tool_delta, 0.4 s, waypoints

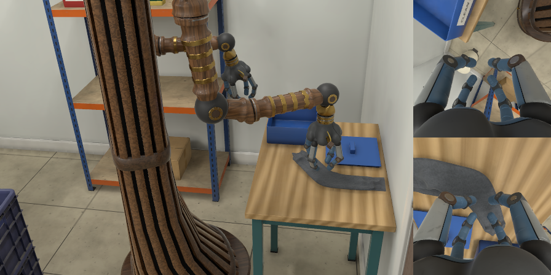R 367 995 1475, 0 100 0, -68 0 73, 44, tips 0 -32 179, 33 0 179, 0 32 179, -33 0 179. L 107 926 1954, 25 96 11, -38 21 -90, 45, tips 0 32 179, 32 0 179, 0 -32 179, -32 0 179. Base. Camera 1054, -3 50 86, 100 7 0

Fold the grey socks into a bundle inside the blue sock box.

R500500501500500500499t500499500i500500500m500500500r500500500 L501501499500500500501t500500500i500500500m500500500r500500500 B500500500
